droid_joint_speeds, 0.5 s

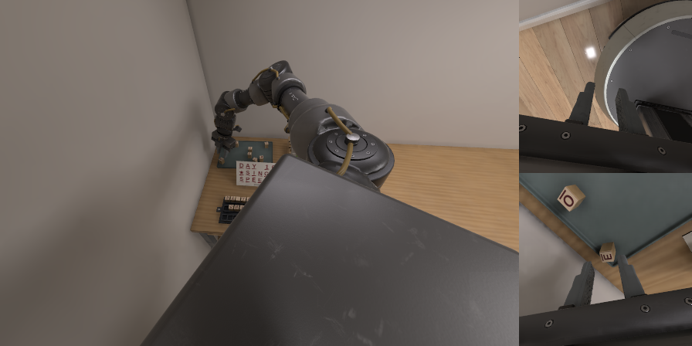R joints 81 52 -115 69 -44 9 22, 583 -487 923, 21 13 -97, -98 3 -20, 33. L joints 7 11 -119 29 -1 -16 118, 73 254 480, 0 0 -100, 0 -100 0, 30. Torso joints 885. Base. Head -58 53. Camera 90 -63 1573, 32 -51 -80, -85 -53 0

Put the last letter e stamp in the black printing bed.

[-0.03, -0.04, 0.00, -0.05, 0.02, 0.01, 0.00, 0.70, 0.00, 0.00, 0.00, 0.00, 0.00, 0.00, 0.00, 0.73, 0.000, 0.000, 0.000, 0.000, 0.00, 0.00]
